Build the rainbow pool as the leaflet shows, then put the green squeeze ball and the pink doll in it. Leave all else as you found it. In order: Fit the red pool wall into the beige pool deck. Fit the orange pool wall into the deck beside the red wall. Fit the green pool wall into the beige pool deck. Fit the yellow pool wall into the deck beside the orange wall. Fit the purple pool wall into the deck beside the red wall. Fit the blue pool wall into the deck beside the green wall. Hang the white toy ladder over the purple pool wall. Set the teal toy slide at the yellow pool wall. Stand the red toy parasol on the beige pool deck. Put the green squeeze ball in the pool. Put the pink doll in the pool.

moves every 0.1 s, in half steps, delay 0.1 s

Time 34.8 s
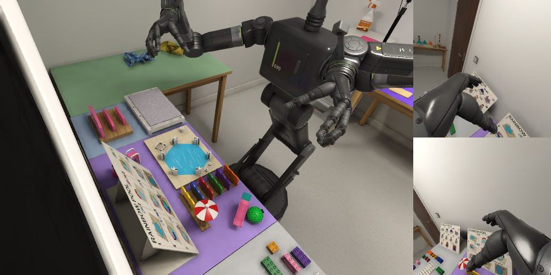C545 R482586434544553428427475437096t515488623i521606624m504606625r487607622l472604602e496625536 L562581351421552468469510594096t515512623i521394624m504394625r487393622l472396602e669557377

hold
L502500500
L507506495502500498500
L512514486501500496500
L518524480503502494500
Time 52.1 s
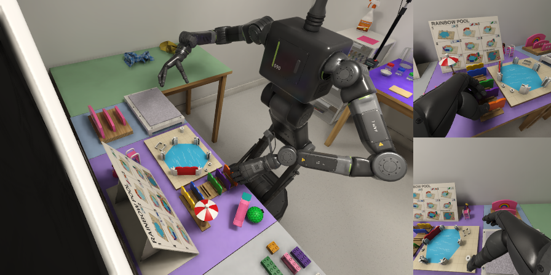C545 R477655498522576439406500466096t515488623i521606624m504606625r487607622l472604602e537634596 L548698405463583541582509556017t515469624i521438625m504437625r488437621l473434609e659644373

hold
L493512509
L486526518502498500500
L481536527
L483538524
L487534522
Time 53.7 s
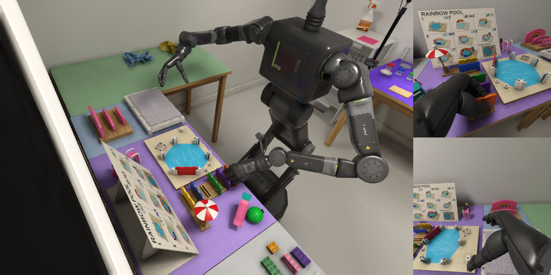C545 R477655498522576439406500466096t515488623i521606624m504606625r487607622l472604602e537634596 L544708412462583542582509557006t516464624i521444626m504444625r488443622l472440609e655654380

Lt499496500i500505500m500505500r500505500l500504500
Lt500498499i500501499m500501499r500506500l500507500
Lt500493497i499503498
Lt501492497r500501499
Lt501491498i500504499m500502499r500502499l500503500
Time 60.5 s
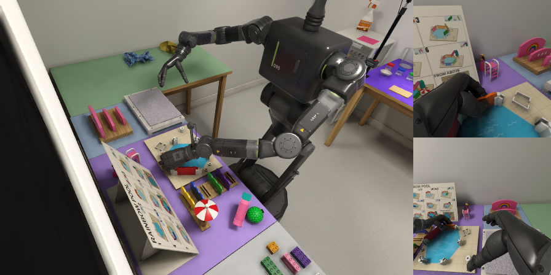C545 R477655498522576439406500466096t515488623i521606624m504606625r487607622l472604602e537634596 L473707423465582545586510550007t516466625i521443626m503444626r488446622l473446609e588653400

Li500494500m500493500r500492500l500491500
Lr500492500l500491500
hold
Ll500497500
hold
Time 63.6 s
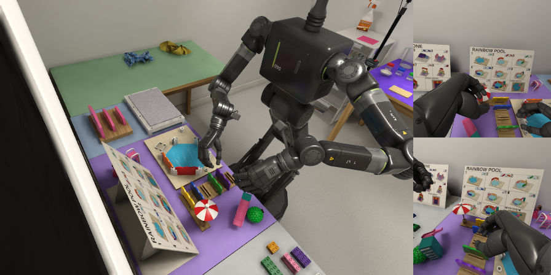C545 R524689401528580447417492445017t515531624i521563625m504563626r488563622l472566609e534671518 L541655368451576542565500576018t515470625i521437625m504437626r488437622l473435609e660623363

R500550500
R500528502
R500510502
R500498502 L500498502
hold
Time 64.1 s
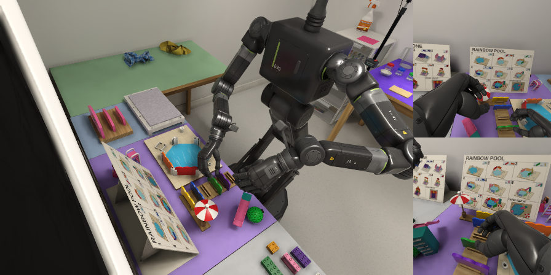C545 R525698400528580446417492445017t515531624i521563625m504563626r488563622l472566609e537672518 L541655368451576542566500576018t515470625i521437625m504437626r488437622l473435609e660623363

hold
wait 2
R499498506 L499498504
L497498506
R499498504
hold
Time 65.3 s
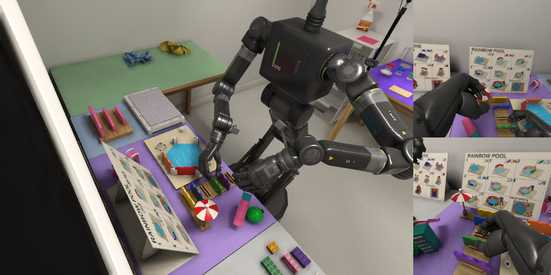C545 R527702398528580447417492444017t515531624i521563625m504563626r488563622l472566609e539673517 L541655368451576542566500576018t515470625i521437625m504437626r488437622l473435609e659623363

R514530484
R511520489
R505510495
hold
hold
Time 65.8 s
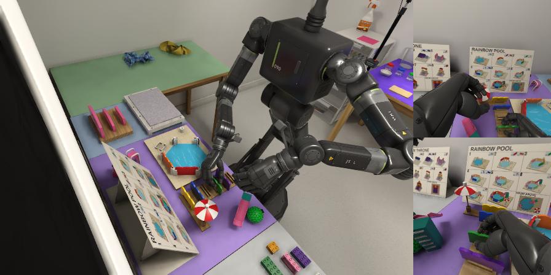C545 R529708395528580447417492444017t515531624i521563625m504563626r488563622l472566609e542674514 L541655368451576542566500576018t515470625i521437625m504437626r488437622l473435609e659623363

Rt500502500i500498500m500497500r500497500l500497500
Rt500504500i500496500m500495500r500495500l500494500 L500498502
Rt500504500i500496500m500494500r500495500
Rt500504500i500496500m500494500r500494500l500494500
Rt500504500i500495500m500494499r500494500l500494500
Rm500494499r500494500l500494500
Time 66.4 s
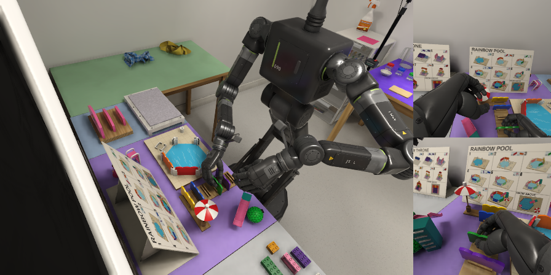C545 R529708395528580447417492444005t515536624i521557625m504555626r488556622l472557610e542674514 L541655368451576542566500576018t515470625i521437625m504437626r488437622l473435609e659623363

Rt500504500i500495500m500499499r500495500
R500498502t500499500i500495500r500500499
Rt500503499i500499499m500498499r500498499l501497500
Rt500508497i500498498m500496499r500497499
R500498502m500497499r500498499l501499499
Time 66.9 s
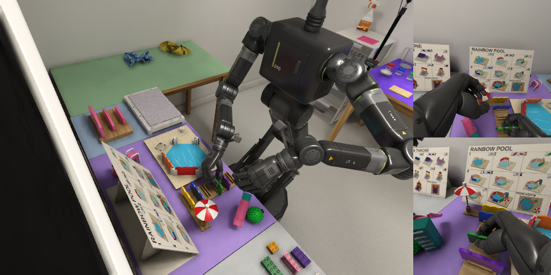C545 R529708395528580447417491444003t515536624i521554625m504554625r487554622l472553610e542674514 L541655368451576542566500576018t515470625i521437625m504437626r488437622l473435609e659623363

R498498500i500497499m500497499r501498499l500498499
R496494500r501498499
R498474500l500499500
R497450504498498500500r500499500e478490503
R489430524500488502500
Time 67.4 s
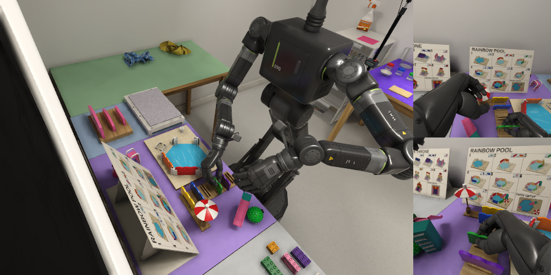C545 R528703395528579446418491444002t515537624i521555625m504554625r488553622l472552609e540673514 L541655368451576542566500576018t515470625i521437625m504437626r488437622l473435609e659623363

R477424545502478502500
R467436562502470502500
R460458571500464502500
R459474578500460502500
R459482578502460502500
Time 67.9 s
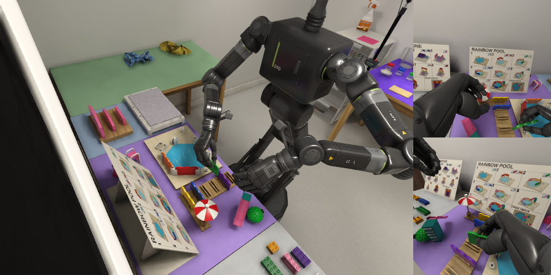C545 R521689410539581457436490424002t515537624i521555625m504554625r487553622l472552609e519662529 L541655368451576542566500575018t515470625i521437625m504437626r488437622l473435609e659623363

R461488577502460504500
R459492578502460504500
R459494576502462502500
R457496576502462502500
R459498578502460502500
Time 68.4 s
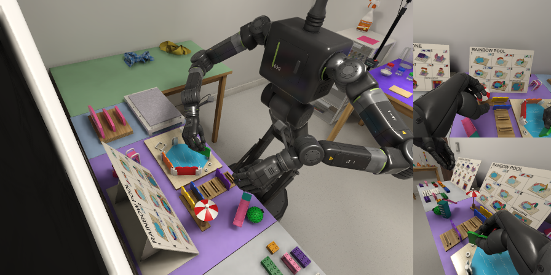C545 R510688430549583475466491406002t515537624i521555625m504554625r487553622l472552609e508647543 L541655368451576542566500576018t515470625i521437625m504437626r488437622l473435609e659623363

R461498577500460502500
R463500575500460502500
R465502575500460504500
R464502571502462504500
R468506566502466502500e490484499
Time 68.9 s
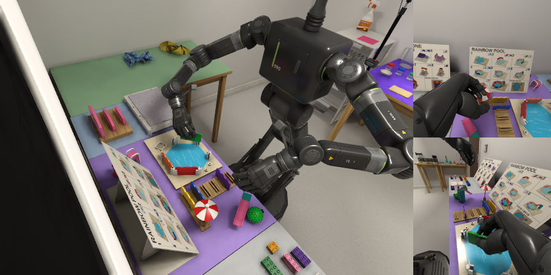C545 R501689450553585494501492400002t515537624i521555625m504554625r487553622l472552609e506643547 L541655368451576542566500576018t515470625i521437625m504437626r488437622l473435609e659623363

R476510549500474502500
R484514534500482502500
R494514519502490502500
R499512508
hold
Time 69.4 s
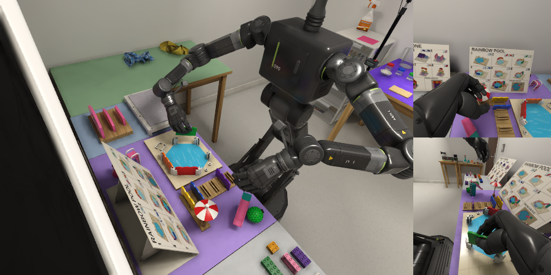C545 R497692459552585502515493401002t515537624i521555625m504554625r487553622l472552609e505642546 L541655368451576542566500576018t515470625i521437625m504437626r488437622l473435609e659623363

R502502500
Ri499496498r500498499
hold
hold
hold
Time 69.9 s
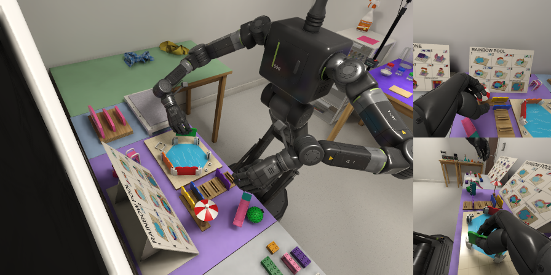C545 R497693458552585502515493401002t515537624i521555625m504553625r487552621l472552609e505643545 L541655368451576542566500576018t515470625i521437625m504437626r488437622l473435609e659623363

hold
R502498502
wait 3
R502506502496500500500
R504512501492500501500
R506512501
R506506503496500500500
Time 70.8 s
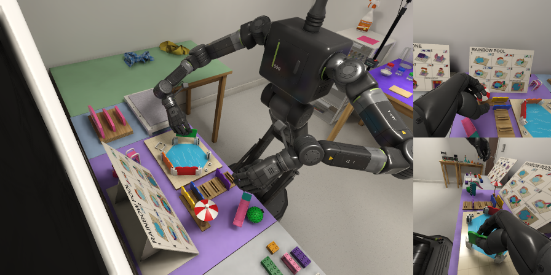C545 R497695458552586499515490402002t515537624i521555625m504553625r487552621l472552609e506644546 L541655368451576542566500576018t515470625i521437625m504437626r488437622l473435609e659623363

R504506501
R502508502500500498500
R498510500501500494500
R496510502501500490500
R496510500501500490500
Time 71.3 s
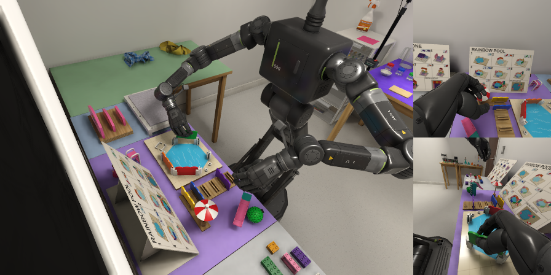C545 R497697458554584499515489402002t515537624i521555625m504553625r487552621l472552609e507646544 L541655368451576542566500576018t515470625i521437625m504437626r488437622l473435609e659623363

R496512500501500492500
hold
R500502502500500498500
hold
hold
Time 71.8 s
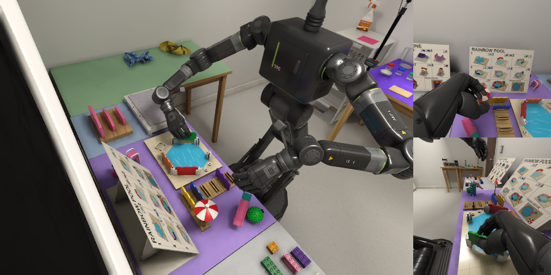C545 R497699458558581499514489402002t515537624i521555625m504553625r487552621l472552609e507647542 L541655368451576542566500576018t515470625i521437625m504437626r488437622l473435609e659623363

Rr500501500l500499500
hold
hold
R500506502500500496500
R498516502499500492500
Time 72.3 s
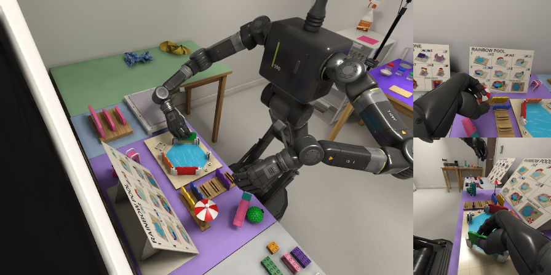C545 R497700458559581499514489402002t515537624i521555625m504553625r487553621l472551609e507647541 L541655368451576542566500576018t515470625i521437625m504437626r488437622l473435609e659623363

R498524502
R500528500
R500522502
R502514502t500505498i500497499m500499499
R502506502t500502500i500499500m500499500
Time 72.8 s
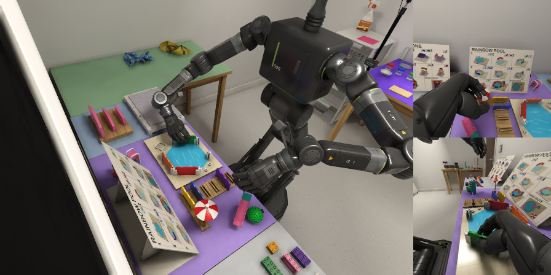C545 R496706458561579499514488402002t515537624i521555625m504553625r487553621l472551609e508649537 L541655368451576542566500576018t515470625i521437625m504437626r488437622l473435609e659623363

R500502502t500499500i500501500m500501500l500501500
Rt500499500i500501500r500502500l500502500
Rt500498500i500502500m500502500r500503500l500503500
Rt500497500i500503500m500503500r500504500l500503500
Rt500495500i500505500m500507500r500507500l500506500
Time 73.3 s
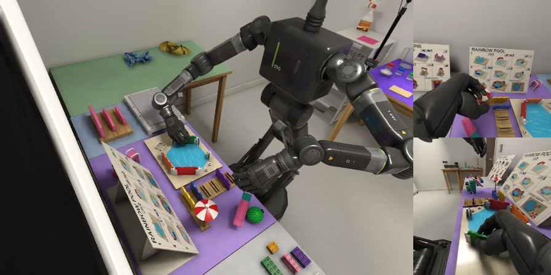C545 R496706458561579499514488402007t515534624i521557625m504556625r487555621l472554609e509649537 L541655368451576542566500576018t515470625i521437625m504437626r488437622l473435609e659623363

Rt500496500i500505500m500507500r500508500l500510500
Rt500498500
Rl500507500
R500494502
R500474502
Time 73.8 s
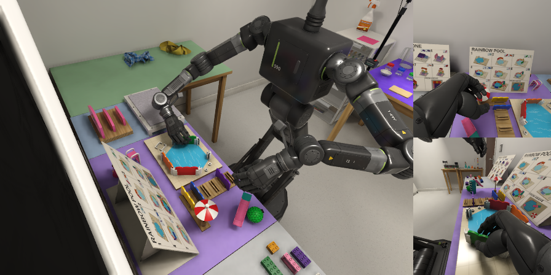C545 R496706458561579499514488402016t515531624i521562625m504562625r487563621l472565609e509649537 L541655368451576542566500576018t515470625i521437625m504437626r488437622l473435609e659623363

R502450498500502500500
R502432482500508500500e487476522
R502430464500518500500e486476516
R503450439500528498500
R502474421500536498500
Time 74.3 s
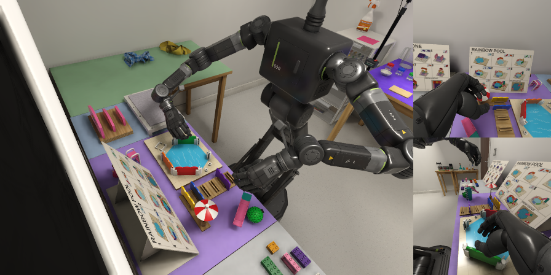C545 R496692450561579492502489401016t515531624i521562625m504562625r487563621l472565609e506645541 L541655368451576542566500576018t515470625i521437625m504437626r488437622l473435609e659623363

R503488409500538498500
R501492409500540500500
R503494411500540500500
R503496411500540500500
R503498411500540500500e497498460
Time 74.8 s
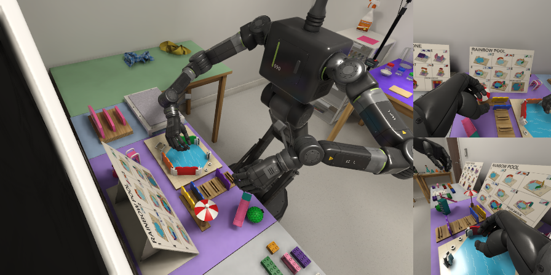C545 R497690425556578472467490406016t515531624i521562625m504562625r487563621l472565609e507647533 L541655368451576542566500576018t515470625i521437625m504437626r488437622l473435609e659623363

R503498411500542500500e494492454
R503500411500542500500
R503502409500540500500
R503504411500540500500
R503506409500540500500
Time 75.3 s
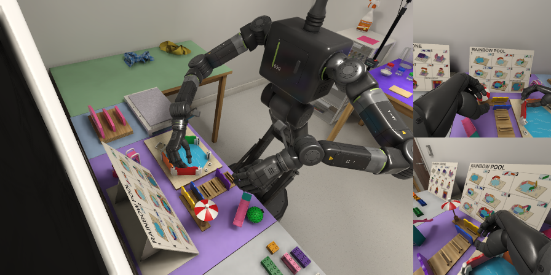C545 R497691401543578454436491424016t515531624i521562625m504563625r487563621l472565609e508646518 L541655368451576542566500576018t515470625i521437625m504437626r488437622l473435609e659623363

R503514413500540500500
R502522421500538500500
R501528445500528500500
R500532468502518500500
R499522488
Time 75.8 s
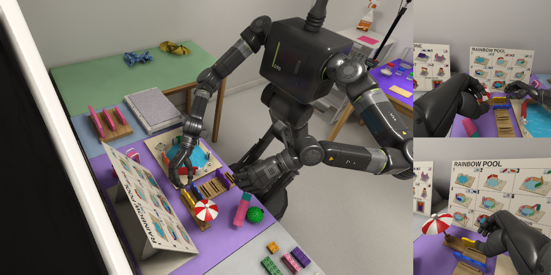C545 R497696382530578445418491443016t515531624i521562625m504563625r487563621l472565609e519653500 L541655368451576542566500576018t515470625i521437625m504437626r488437622l473435609e659623363

hold
hold
hold
hold
hold
R508512497
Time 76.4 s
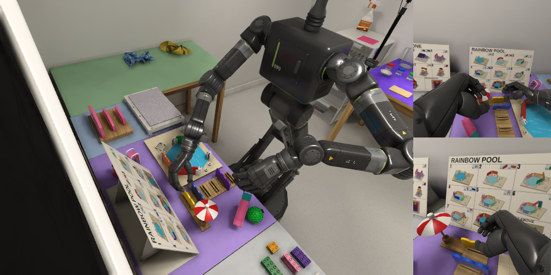C545 R497698382529578445417492444016t515531624i521562625m504563625r487563621l472565609e520653499 L541655368451576542566500576018t515470625i521437625m504437626r488437622l473435609e659623363

R515526490500502502500
R520536483
R518534480
R516530484
R511522489e509494479
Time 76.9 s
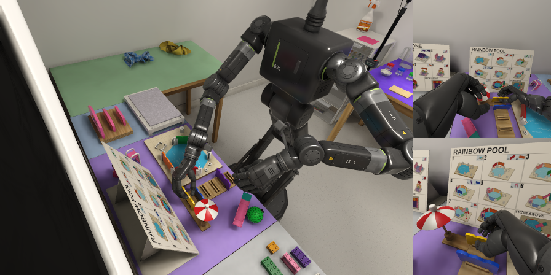C545 R501706377528578445417491445016t515531624i521562625m504563625r487563621l472565609e526655493 L541655368451576542566500576018t515470625i521437625m504437626r488437622l473435609e659623363

R506510497e503494488 Le500494498
R500500502
hold
R500498502t500502500i500498500m500497500r500498500l500497500
Rt500505500i500496500m500494500r500496500l500495500
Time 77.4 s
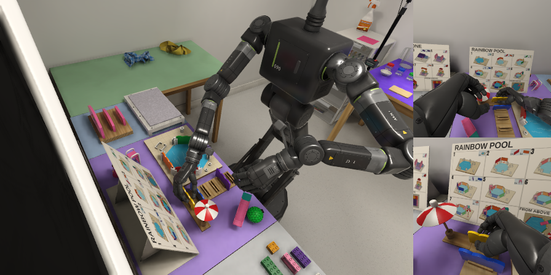C545 R502708377528578445417491445016t515531624i521562625m504562626r487563621l472565609e527654491 L541655368451576542566500576018t515470625i521437625m504437626r488437622l473435609e659622363

Ri500496500r500496500l500495500
Rt500504500i500496500m500494500r500496500l500494500
Rt500504500i500495500m500494500r500496500l500494500
Rt500504500m500494500r500496500l500494500
Rt500499500i500495500m501499499r500495500l500495500
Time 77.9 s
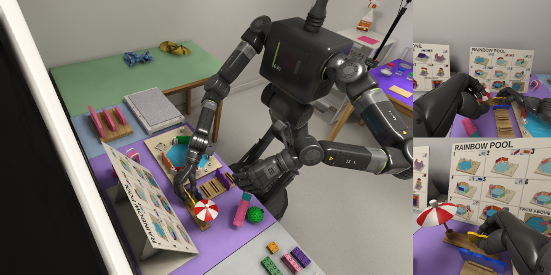C545 R502708376528578445417491445004t515536625i521556625m503554627r487557621l472556609e527654491 L541655368451576542566500576018t515470625i521437625m504437626r488437622l473435609e659622363

Ri500495500r500495500
Rt500506498i500498499m501496498r500493500l501496500
Rt500510497i500498498r500499500l501499500
Rr501498499l501499499
R500498502r501497499l500498499
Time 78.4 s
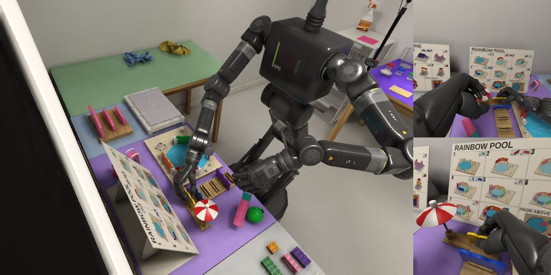C545 R501708376528578445417491445002t515536624i521554625m504553626r487553622l472553610e527654491 L541655368451576542566500576018t515470625i521437625m504437626r488437622l473435609e659622363

R498494500r501498499l500499499e493490495
R498472500e480484502
R499446504500502498500m500496499r500498499e474488517
R493424521500508498500e472498536
R485412542500516500500e472506552
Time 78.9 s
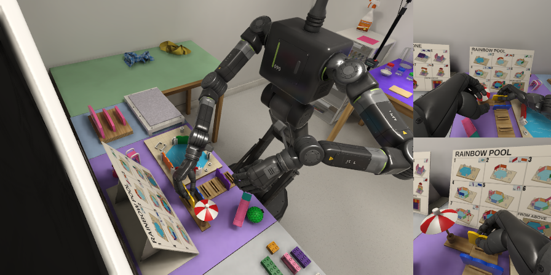C545 R501699377527578444416492447002t516537624i521555625m504553626r487552622l472552609e522652495 L541655368451576542566500576018t515470625i521437625m504437626r488437622l473435609e659622363

R476422569502526500500e476514565
R468442587504534500500e484522568
R463462595504540500500
R462476597504540500500
R462488597504540500500
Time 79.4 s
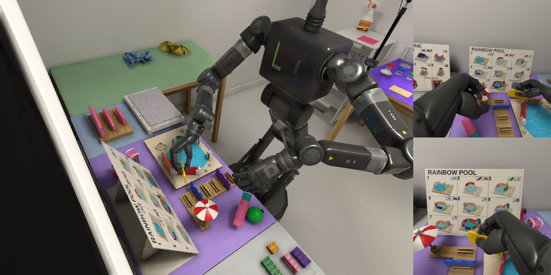C545 R492685398510580441404492474002t516537624i521555625m504553626r487551621l472552609e518658512 L541655368451576542566500575018t515470625i521437625m504437626r488437622l473435609e659622363

R462494597504540500500
R464500597504540500500
R464502597506540499500
R461506595506540499500
R461508595504540500500e509510539
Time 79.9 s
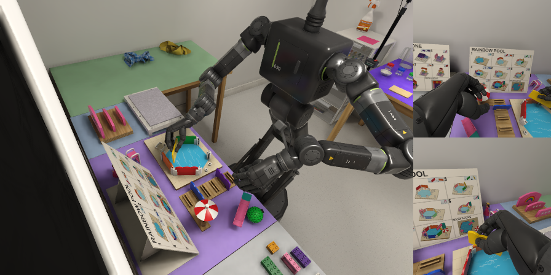C545 R481684423489582444401493509002t516537624i521555625m504553626r487551621l472552609e521663525 L541655368451576542566500576018t515470625i521437625m504437626r488437622l473435609e659622363

R463516593504540500500t500507498m500496497e509508537
R466520585504536500500e510508531
R475528561504526500500e511510521
R485530538502516500500e510508513
R494526519502508500500
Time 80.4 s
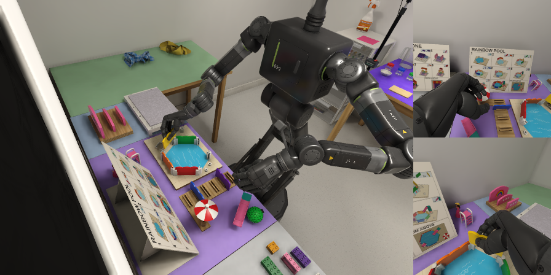C545 R473690441475583451407493536002t516537624i521555625m504552625r487551621l472552609e524665533 L541655368451576542566500576018t515470625i521437625m504437626r488437622l473435609e659622363

R499516506
hold
hold
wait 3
R498500502502498504500
R498502500505498505500
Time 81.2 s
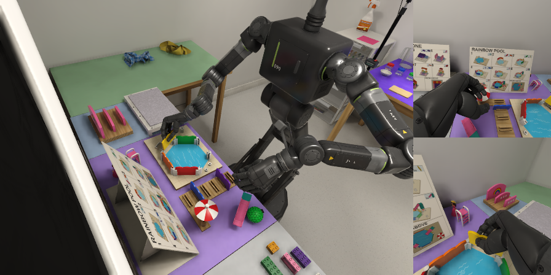C545 R472693442474584452407492537002t516537624i521555625m504552625r487551621l472552609e524666533 L541655368451576542566500576018t515470625i521437625m504437626r488437622l473435609e659622363

R498502500505498507500
R498502498505498507500
R498504500
R498506502
R498506500
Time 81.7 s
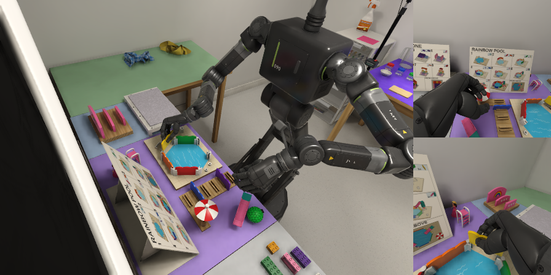C545 R472694441471584455407486535002t516537624i521555625m504552625r487551621l472552609e524666532 L541655368451576542566500576018t515470625i521437625m504437626r488437622l473435609e659622363

R498506498t498507498
R500506500
R500508502498500502500
R503512506495500505500
R503512508491500505500
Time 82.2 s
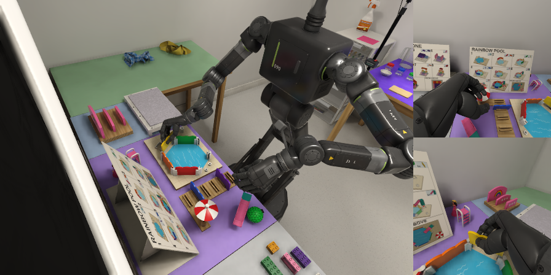C545 R471696441470584454407486535002t515537624i521555625m504552625r487551621l472552609e525666532 L541655368451576542566500576018t515470625i521437625m504437626r488437622l473435609e659622363

R503512510490498503500
R501510508492500503500
R501508506494500503500
hold
hold
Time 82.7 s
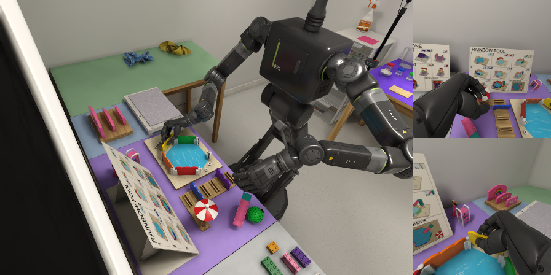C545 R472699442468579449408485535002t515537624i521555625m504552625r487551621l472552609e527668535 L541655368451576542566500576018t515470625i521437625m504437626r488437622l473435609e659622363

hold
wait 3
R498498502
hold
hold
hold
